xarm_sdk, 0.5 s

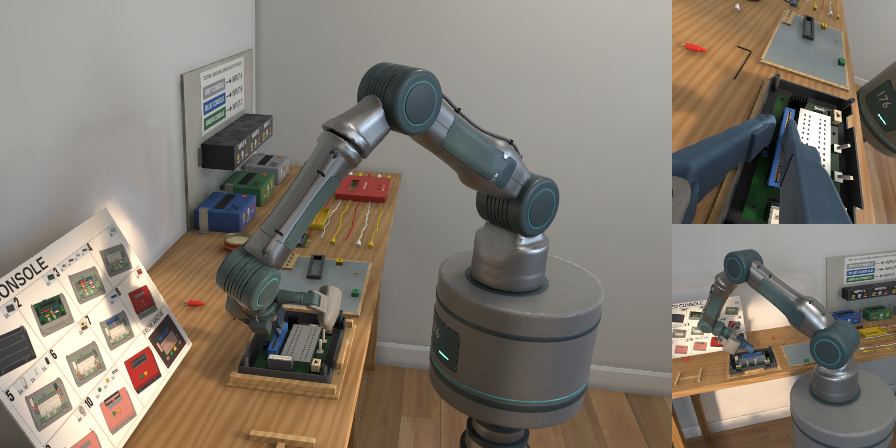R 534 86 49, -26 -66 -70, -93 36 1, 13. Base. Camera 680 1177 660, -21 -91 -35, -98 21 4
arm.set_servo_cartesian([533.7, 85.9, 49.0, 179.4, -45.3, -110.4])
arm.set_gripper_position(118)
base.move(0.0, 0.0, 0.0)

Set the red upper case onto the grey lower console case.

arm.set_servo_cartesian([533.4, 86.3, 59.1, 179.7, -45.3, -110.6])
